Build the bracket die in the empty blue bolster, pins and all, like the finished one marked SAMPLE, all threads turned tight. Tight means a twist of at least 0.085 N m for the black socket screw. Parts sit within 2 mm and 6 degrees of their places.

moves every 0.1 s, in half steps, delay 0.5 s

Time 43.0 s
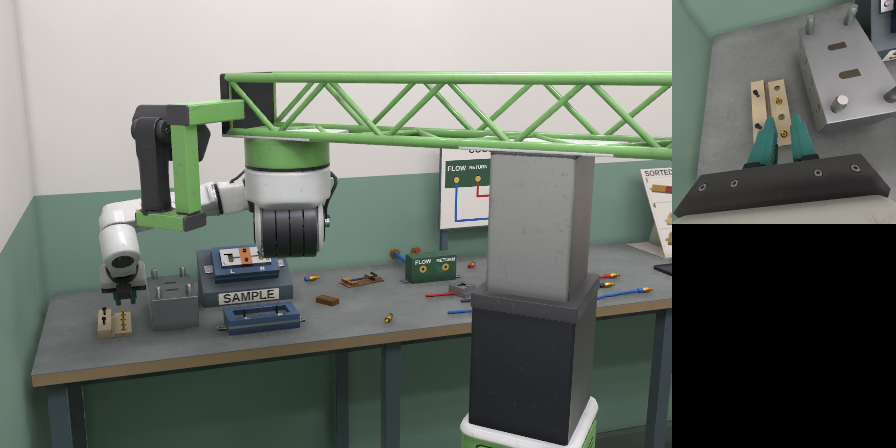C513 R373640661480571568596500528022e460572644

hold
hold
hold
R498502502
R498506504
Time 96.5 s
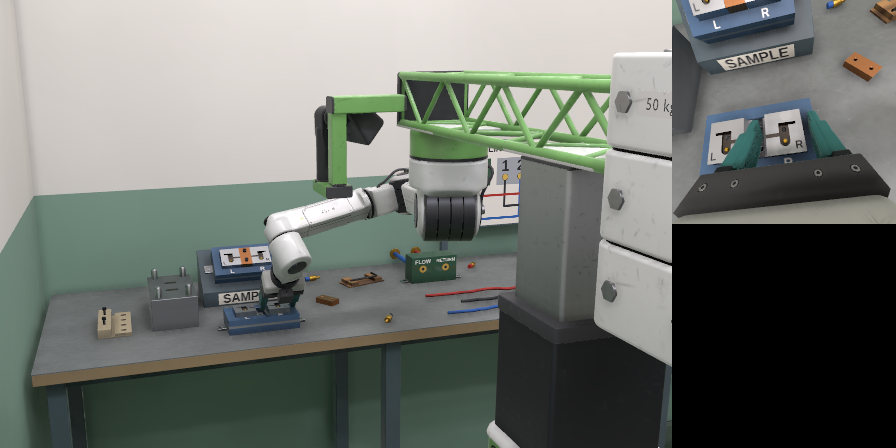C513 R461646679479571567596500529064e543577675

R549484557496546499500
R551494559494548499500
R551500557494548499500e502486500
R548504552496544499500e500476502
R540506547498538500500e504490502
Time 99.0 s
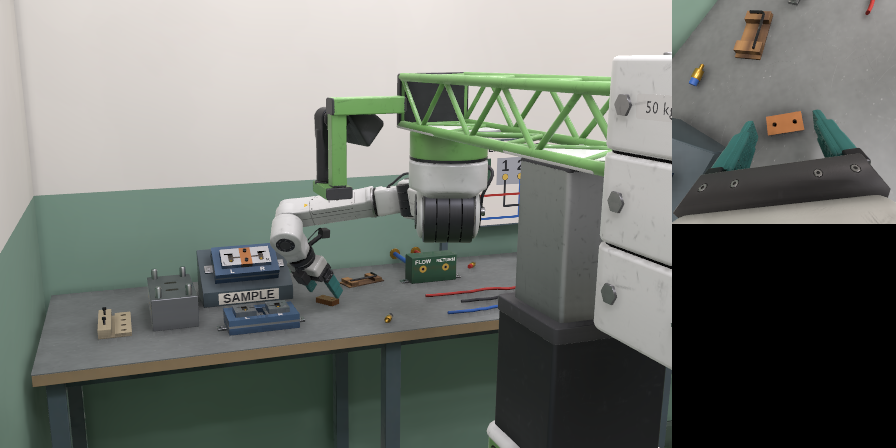C513 R491650712539577550579500438078e547580675

R510514515
R509518511
R503520504
R500516500
R500508500
R500502500
hold
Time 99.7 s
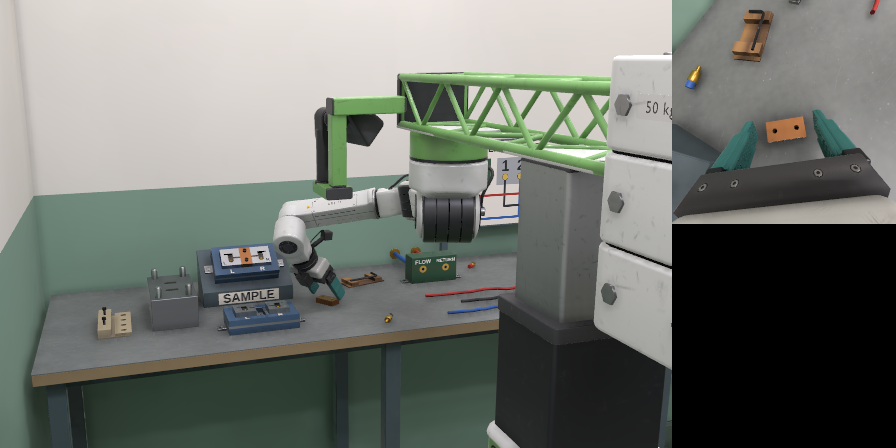C513 R493653715539577550578500438078e548582675

R500500500498500502462
hold
R500498500500500500500
hold
hold
hold
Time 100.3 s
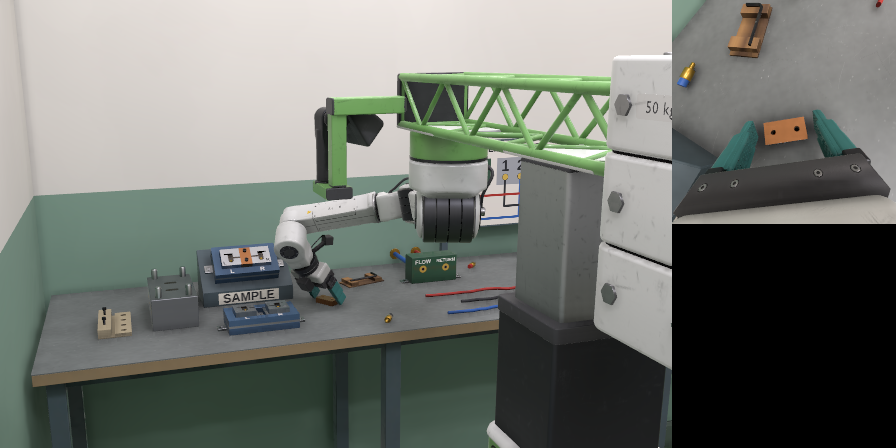C513 R493655715539578549579500438078e548583675

hold
hold
hold
hold
R500496498
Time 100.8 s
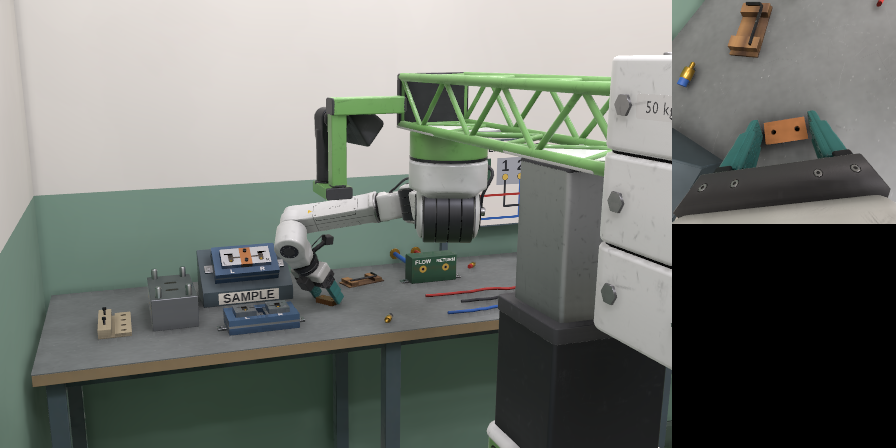C513 R493655715539578549579500438056e548583675

R500488498
R500470500
R500452500
R496440498500496500500
R493438495500488500500
R485448488498474500500
R476462483498462502500
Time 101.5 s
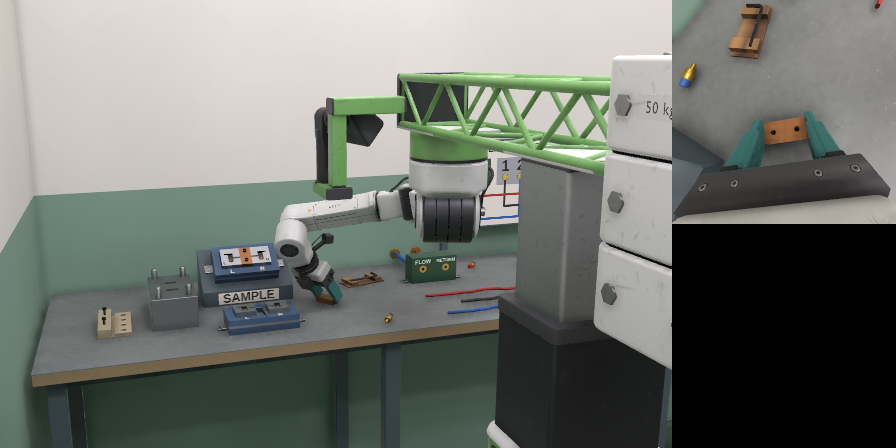C513 R493652715539578549579500438056e549581675

R469474478498452502500
R465480473498448500500
R465484471498446500500
R465486471498444502500
R465486471496444501500
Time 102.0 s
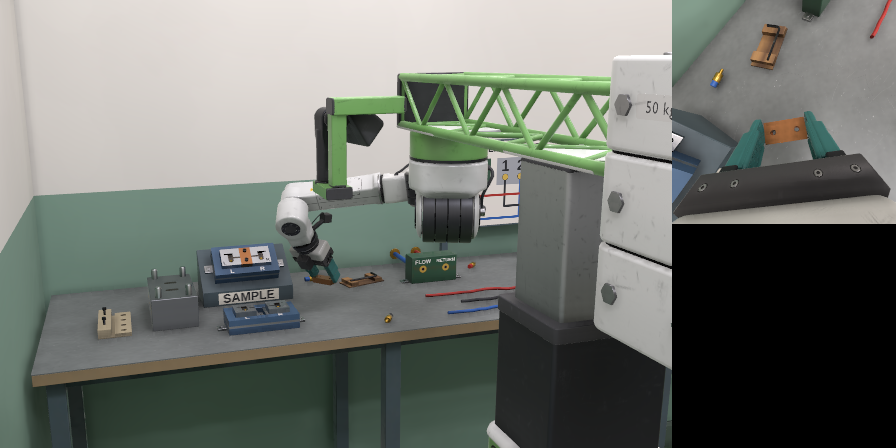C513 R489638712526579556590500457056e553572676

R465488471496446499500
R464490469498446500500
R466492467498444500500
R466492467496444499500
R466494467496446499500
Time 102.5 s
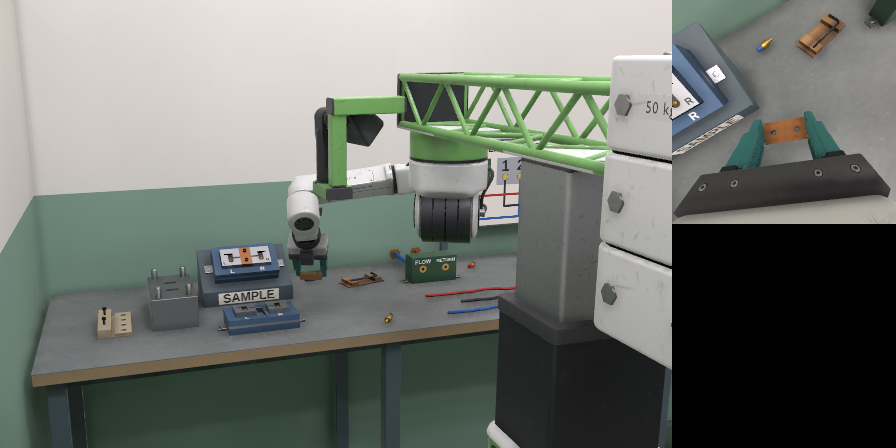C513 R479634705496580559600500507056e561567675

R466496465498446500500
R468496466498444500500
R468498466498444500500e512498498
R468500466498446498500e506496499
R468502464498446498500e500502500
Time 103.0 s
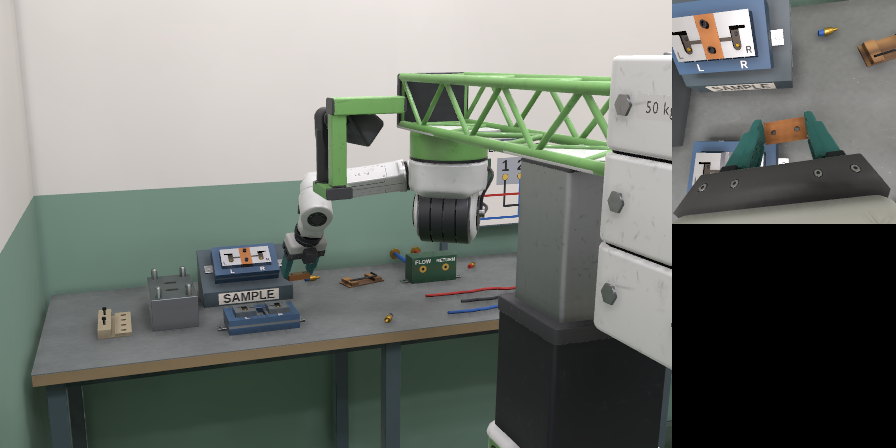C513 R471633697471582550586500551056e568566674

R470502464498444498500
R472502466498446498500
R474506466498448498500
R476506467498450500500
R478506469500454500500
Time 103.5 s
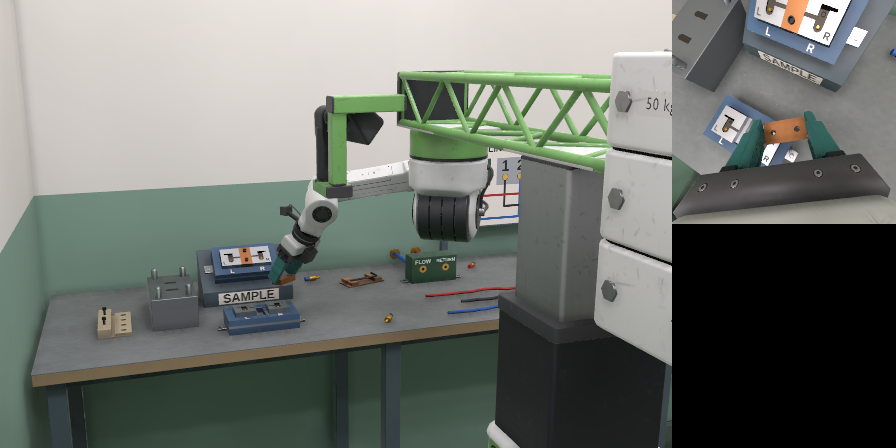C513 R462633688452583528550499587056e570565674

R479506473500458498500
R481506475500462498500
R485508478500468500500
R488508482500474500500
R492508487500478500500
